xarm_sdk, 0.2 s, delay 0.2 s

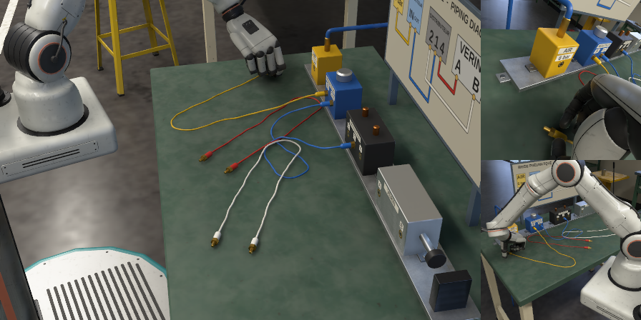R 697 105 852, 18 4 -98, 24 -97 1, 8, tips 24 46 154, 25 88 157, 9 62 105, -14 57 94, -30 56 84. Base. Camera -72 -1438 1778, 32 75 -58, 91 -42 -4
arm.set_servo_cartesian([696.6, 104.9, 851.8, 179.6, -10.8, 14.1])
arm.set_gripper_position(48)
arm.move_thumb(24.1, 45.7, 154.3)
arm.move_index(24.8, 87.7, 157.0)
arm.move_middle(8.9, 61.8, 105.2)
arm.move_ring(-13.8, 56.8, 93.8)
arm.move_little(-30.2, 55.8, 84.0)
base.move(0.0, 0.0, 0.0)

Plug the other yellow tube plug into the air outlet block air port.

arm.set_servo_cartesian([697.3, 105.6, 847.2, 179.6, -11.3, 14.2])
arm.set_gripper_position(47)
arm.move_thumb(24.1, 45.8, 154.3)
arm.move_index(24.5, 87.3, 156.8)
arm.move_middle(8.7, 62.0, 104.8)
arm.move_ring(-13.8, 56.8, 93.6)
arm.move_little(-30.0, 55.8, 83.8)
base.move(0.2, -0.1, 0.0)
